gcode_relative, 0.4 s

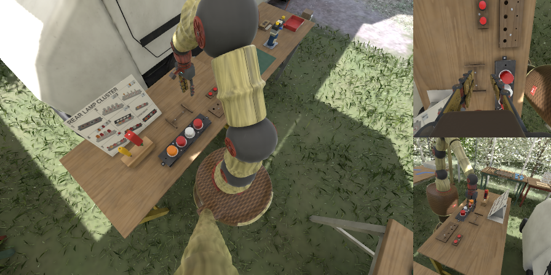R 555 -116 215, -1 1 -100, -98 -22 0, 43. Base. Camera 24 155 897, 31 -24 -92, -60 -80 0

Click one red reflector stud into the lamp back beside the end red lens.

G91 G1 X14.1 Y-91.3 Z-16.3 A0.0 B0.1 C0.4 S43.4
